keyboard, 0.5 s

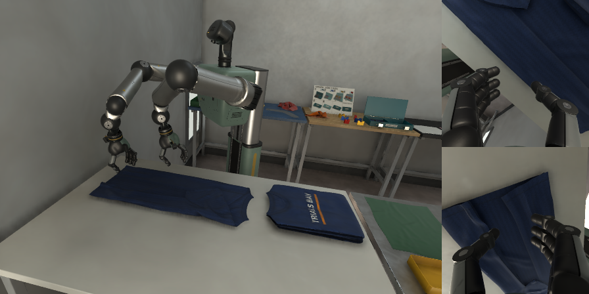R -419 559 979, 7 98 17, 47 -18 86, 55, tips 0 -37 145, 23 35 147, 0 36 147, -23 35 146. L -184 535 1016, 24 96 12, -88 27 -39, 55, tips 0 37 145, 23 -35 147, 0 -35 147, -23 -35 146. Base. Camera 645, 3 41 91, 100 -6 0

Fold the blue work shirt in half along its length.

R> d4 f3 w8 k1 e13 j2 L> a48 r2 s46 k1 e7 j4
